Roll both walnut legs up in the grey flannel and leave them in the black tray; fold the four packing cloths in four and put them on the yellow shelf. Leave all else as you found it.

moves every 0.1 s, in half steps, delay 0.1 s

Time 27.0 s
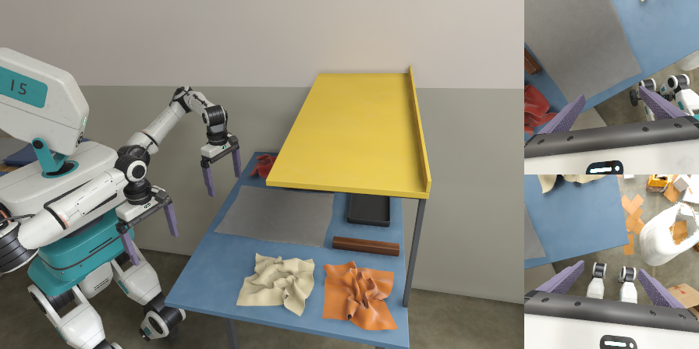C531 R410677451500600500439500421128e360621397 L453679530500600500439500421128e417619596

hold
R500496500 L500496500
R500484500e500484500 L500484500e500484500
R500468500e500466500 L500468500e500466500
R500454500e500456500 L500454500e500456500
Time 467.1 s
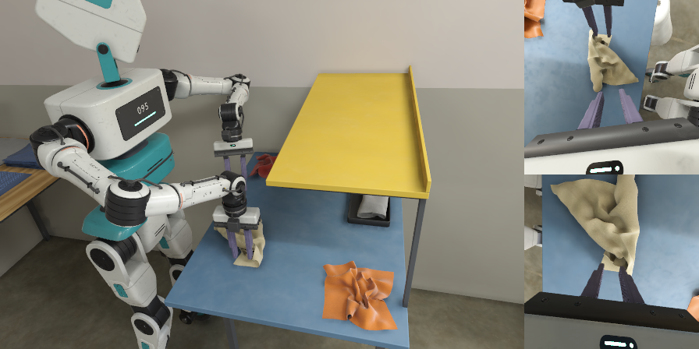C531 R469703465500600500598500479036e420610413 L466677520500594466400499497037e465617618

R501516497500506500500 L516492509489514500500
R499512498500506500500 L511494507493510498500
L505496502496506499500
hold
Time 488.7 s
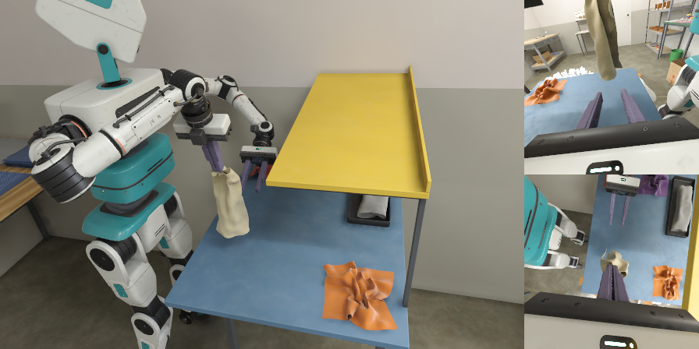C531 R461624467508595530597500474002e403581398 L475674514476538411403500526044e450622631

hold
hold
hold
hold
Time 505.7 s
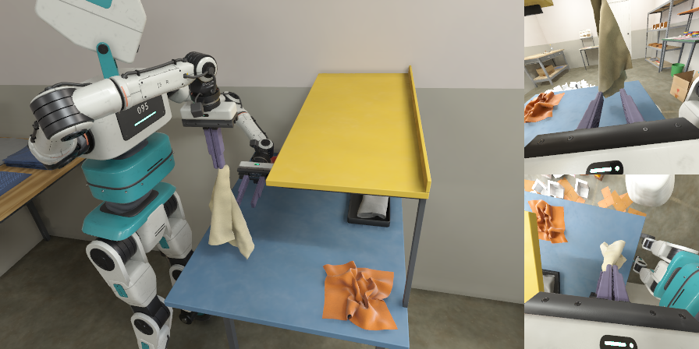C531 R463621466501600507403500523002e405557411 L472675495474524406404499527040e453635620

L474490492500494500500e484502514
L467486490498492501500
L461484486498492501500
L459484485498492501500
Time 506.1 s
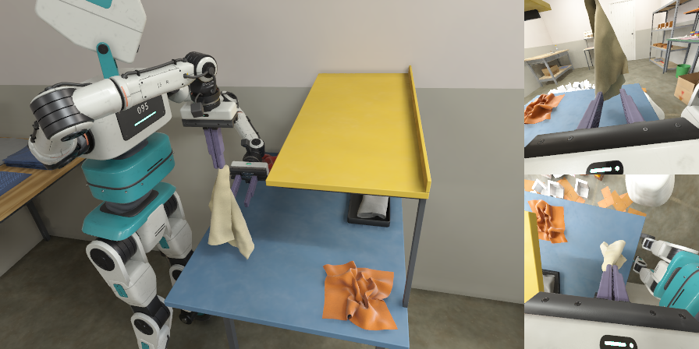C531 R463621466501600507403500523002e405557411 L467673494478523405403500523040e450636622

L459484487498492501500
L457484487497492499500
L461484486497492499500
L466486488498494501500
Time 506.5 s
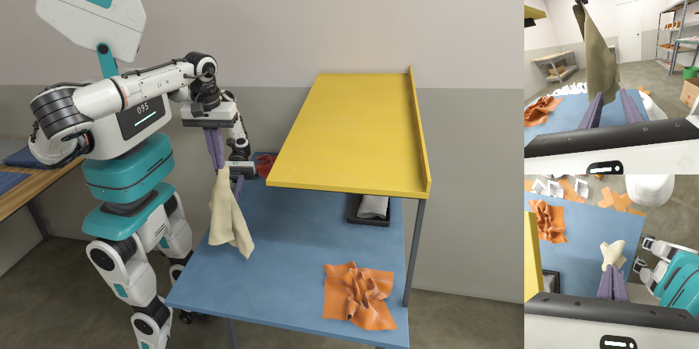C531 R463621466501600507403500523002e405557411 L457669490485522404401501516040e448635625

L474490492498496501500
L482494496
L490496497500498500500
hold
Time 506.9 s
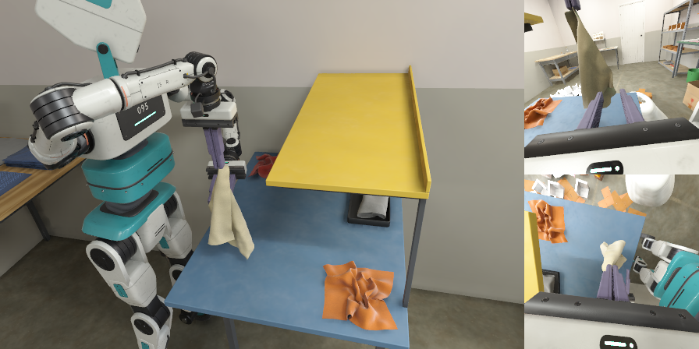C531 R463621466501600507403500523002e405557411 L452668489487521403401500513040e447635626

hold
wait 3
L502500499
hold
hold
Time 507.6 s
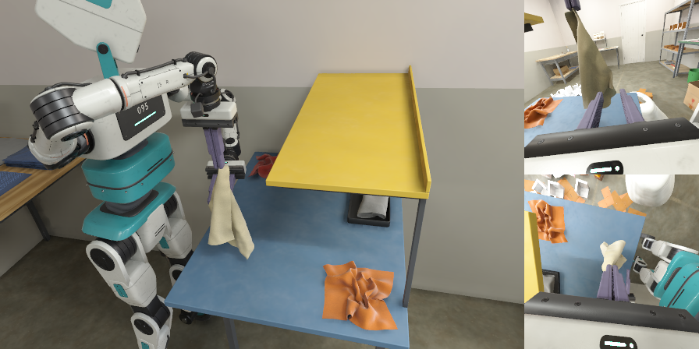C531 R463621466501600507403500523002e405557411 L452667488488521403401500512040e448634626

hold
L498500494500502500490
L498500488
L496500482
L495500479500502500500
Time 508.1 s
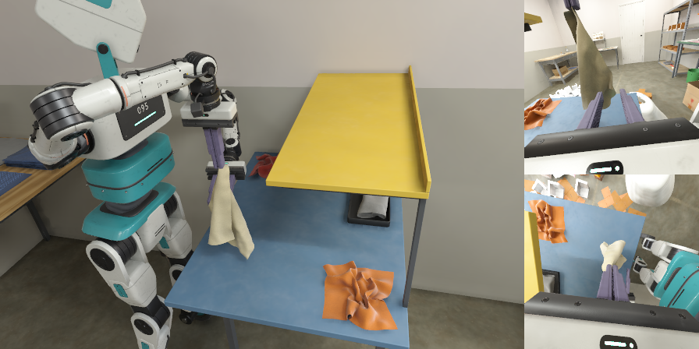C531 R463621466501600507403500523002e405557411 L452667487487521403401500513040e449635625

L495498474
L495500472500502500500
L493500473
L493500473500502500500
